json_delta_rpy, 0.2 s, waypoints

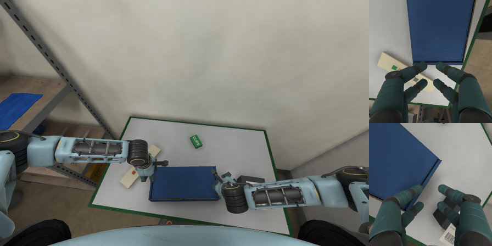R 290 -177 126, 42 -9 -91, 55 -77 33, 26, tips 19 -21 131, 19 21 131, -19 21 131, -19 -21 131. L 327 156 163, 0 -1 -100, -100 -1 0, 14, tips 19 17 130, 19 -13 130, -19 -13 130, -19 13 130. Base. Head 0 53. Camera 127 1 817, 60 0 -80, 0 -100 0

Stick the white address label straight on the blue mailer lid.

{"right": {"position": {"x": -54.0, "y": -52.7, "z": -6.7}, "rotation": {"roll": -15.5, "pitch": -11.3, "yaw": 13.7}, "grip": 0.23, "thumb": {"thumb_x": 0.0, "thumb_y": 0.1, "thumb_z": -0.3}, "index": {"index_x": 0.0, "index_y": 0.2, "index_z": 0.0}, "middle": {"middle_x": 0.0, "middle_y": 0.8, "middle_z": 0.0}, "ring": {"ring_x": 0.0, "ring_y": -0.1, "ring_z": 0.0}}, "left": {"position": {"x": 10.8, "y": 21.4, "z": 3.6}, "rotation": {"roll": 0.4, "pitch": 0.0, "yaw": 0.0}, "grip": 0.16, "thumb": {"thumb_x": 0.0, "thumb_y": 0.4, "thumb_z": 1.5}, "index": {"index_x": 0.0, "index_y": -4.0, "index_z": 1.6}, "middle": {"middle_x": 0.0, "middle_y": -4.0, "middle_z": 1.6}, "ring": {"ring_x": 0.0, "ring_y": 4.0, "ring_z": 1.6}}, "base": {"forward": 0.1, "left": 0.0, "turn_left": 0.0}, "head": {"pan": 0.1, "tilt": -0.1}}
